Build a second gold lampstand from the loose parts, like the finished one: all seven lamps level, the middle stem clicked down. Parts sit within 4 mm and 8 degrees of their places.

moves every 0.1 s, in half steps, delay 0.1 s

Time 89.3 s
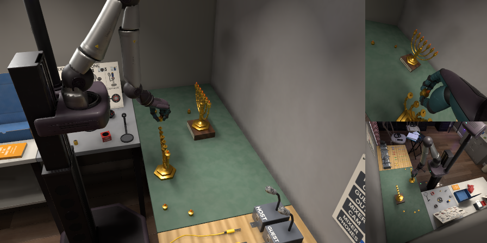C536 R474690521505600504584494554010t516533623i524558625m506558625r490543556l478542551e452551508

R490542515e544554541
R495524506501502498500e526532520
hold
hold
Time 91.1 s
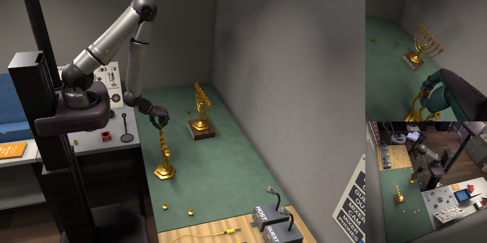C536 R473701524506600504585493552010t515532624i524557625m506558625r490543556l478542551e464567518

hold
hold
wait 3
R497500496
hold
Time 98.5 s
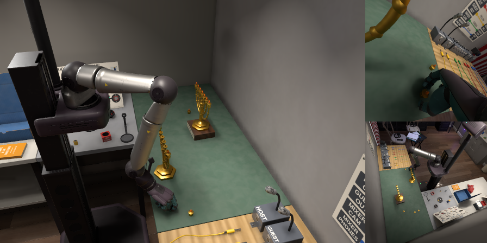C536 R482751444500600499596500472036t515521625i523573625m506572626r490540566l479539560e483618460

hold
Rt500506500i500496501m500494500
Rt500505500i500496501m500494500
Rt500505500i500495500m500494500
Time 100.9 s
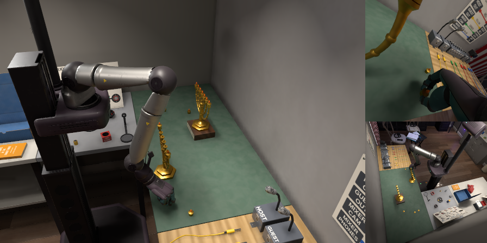C536 R482742444500600499596500472011t515534624i524560625m506559625r490541557l479541551e483609461

R499494502t501514495
R499486502t501515495l500501500
R499470502
R498448504501498498500
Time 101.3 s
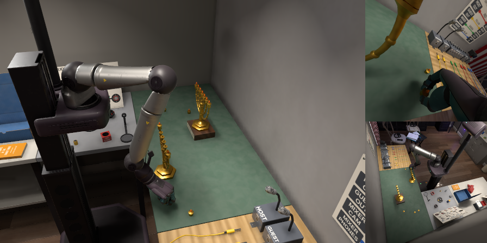C536 R482741444500600499596500472011t515534624i523561626m506559625r490543556l478542551e483608461

R498424508501496498500
R499400511499494497500
R498382513498492499500
R497370514498492499500
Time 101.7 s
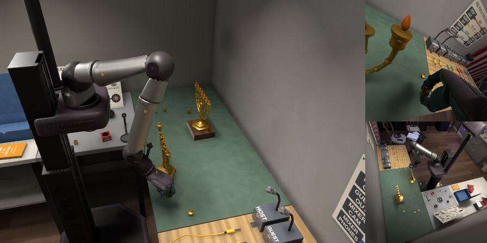C536 R482728445501600499597499475011t515534624i523561626m506559625r490543556l478542551e481597462

R497368519501490498500
R498368521501490498500
R499378529501490498500
R500394545500490500500
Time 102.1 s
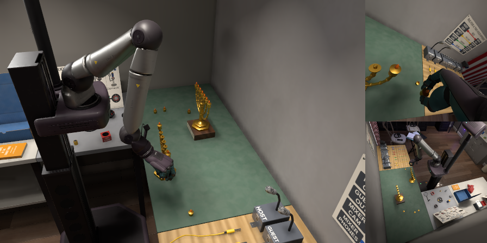C536 R482706448502600499598498480011t515534624i523561626m506559625r490543556l478542551e471574467

R499420567498490499500
R503446591499490497500e462444579
R503470607499492497500e483470586
R503490616501492498500e499490589
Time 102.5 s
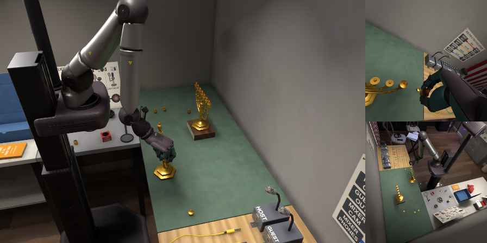C536 R482693460503600498599497486011t515534624i523561626m506559625r490543556l478542551e461558478

R502504609501492498500
R501516590501492498500
R500520565500492500500t500514496i499491497
R500522538500494500500
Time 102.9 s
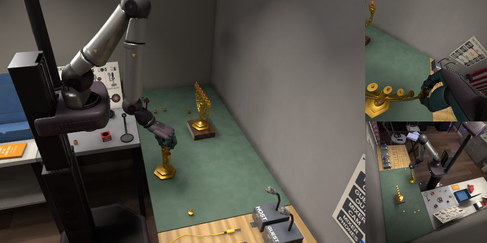C536 R483694478504600499599496490011t515534624i523561626m506559625r490543556l478542551e461557492

R500518518
R499510506
hold
hold
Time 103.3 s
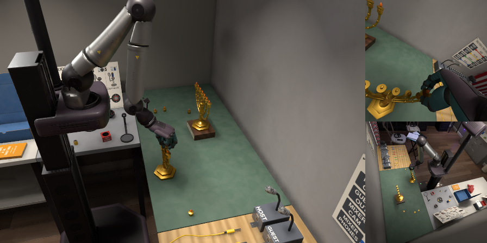C536 R483697481504600499600496492011t514534624i524560625m506559625r490543556l478542551e465561495

hold
R498500499501500498500
R498502499502500496500
R496506498
R496508498503500499500
R496512498
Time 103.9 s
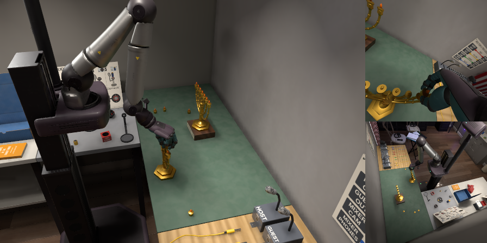C536 R483697481505600499600495492011t514534624i524560625m506559625r490543556l478542551e466562495

R499512497
R498512499
R498512499t502515495
R498512499
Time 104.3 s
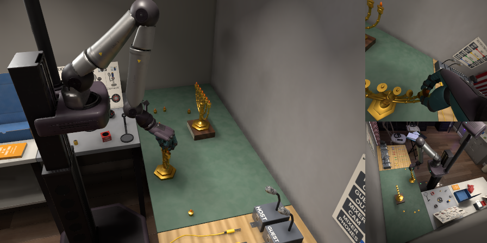C536 R483699481505600500600495492011t514534624i524560625m506559625r490543556l478542551e468564494

R498512499
R498510499
hold
hold
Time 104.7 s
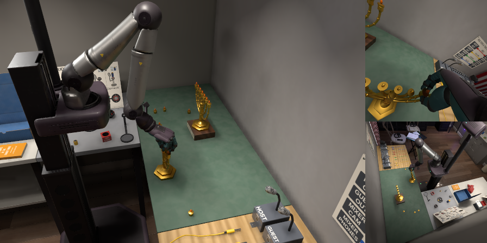C536 R483701481505600500600495492011t515534624i524560625m506559625r490543556l478542551e470567494

R498500499
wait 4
R498500499
hold
hold
Rt501507498i499495499m500496499
Rt500499500i500499500m500499500
Rt500498500i500502500m500502500
Rt500496500i500504500m500504500
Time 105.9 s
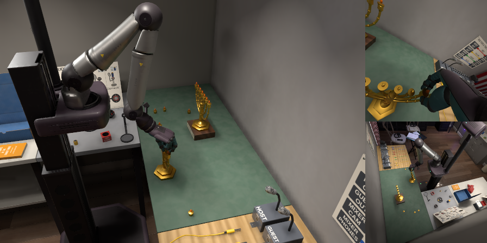C536 R483702481505600500600495492013t514532624i524560626m506560626r490543556l478542551e470567494

Rt500491500i500511500m500511500r500499502l500499501
R498500499t500489500i500511500m500512500r500500504l501498505
Rt500492500m500508500r500499504l500499503
Ri500503500r500497504l501498506
